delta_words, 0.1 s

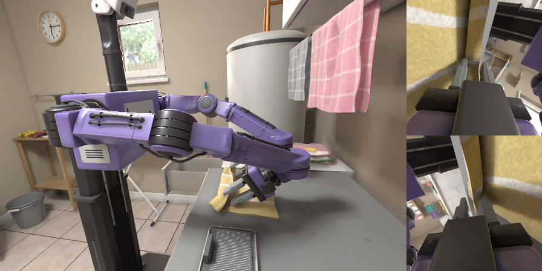R 65 331 507, -81 56 19, 55 83 -12, 30. L 110 332 699, -81 56 19, -55 -83 13, 30. Base. Camera 1222, -2 25 97, 100 6 0

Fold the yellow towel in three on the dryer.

R right 16 up 10 near 4 tipnear 1 tipright 3 L right 16 up 10 near 4 tipnear 1 tipright 3 B500500500
